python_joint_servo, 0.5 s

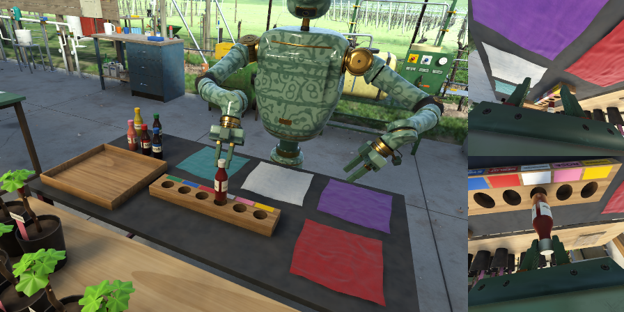R joints 70 17 -71 77 64 -83 71, 637 -65 194, 56 11 -82, -19 98 0, 26. L joints 18 67 -23 107 117 -80 -33, 413 315 160, 16 -55 -82, 96 28 0, 59. Torso joints 391. Base. Camera 1360 300 666, -80 -36 -48, -44 90 5
right.servo_j([1.226, 0.303, -1.240, 1.343, 1.117, -1.445, 1.235])
right.gripper.move(0.026)
left.servo_j([0.316, 1.161, -0.395, 1.863, 2.038, -1.400, -0.570])
left.gripper.move(0.059)
torso.move(0.391)
base.move(0.000, 0.000, 0.000)

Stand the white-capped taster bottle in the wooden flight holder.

right.servo_j([1.205, 0.303, -1.275, 1.320, 1.079, -1.381, 1.228])
right.gripper.move(0.018)
left.servo_j([0.315, 1.161, -0.395, 1.863, 2.038, -1.399, -0.570])
